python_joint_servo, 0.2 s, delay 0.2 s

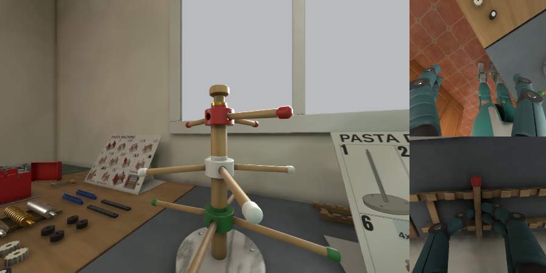R joints 71 115 -118 70 -44 55 94, 156 -758 32, 0 1 -100, 82 58 0, 13, tips 0 -16 145, 12 14 147, -12 14 147. L joints 94 65 -68 109 -78 94 -24, 419 178 190, -1 -1 -100, 0 -100 1, 126, tips 0 75 145, 12 -74 147, -12 -74 147. Torso joints 485. Base. Head -31 0. Camera 186 -46 255, 86 -51 0, -51 -86 0
right.servo_j([1.235, 2.015, -2.061, 1.229, -0.773, 0.957, 1.636])
right.gripper.move(0.013)
right.move_thumb(0.000, -0.016, 0.145)
right.move_index(0.012, 0.014, 0.147)
right.move_middle(-0.012, 0.014, 0.147)
left.servo_j([1.639, 1.130, -1.189, 1.907, -1.353, 1.634, -0.423])
left.gripper.move(0.126)
left.move_thumb(0.000, 0.075, 0.145)
left.move_index(0.012, -0.074, 0.147)
left.move_middle(-0.012, -0.074, 0.147)
torso.move(0.485)
base.move(0.000, 0.000, 0.000)
head.move(-0.533, 0.000)

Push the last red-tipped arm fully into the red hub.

right.servo_j([1.230, 2.007, -2.068, 1.226, -0.762, 0.946, 1.631])
right.move_thumb(0.000, -0.016, 0.146)
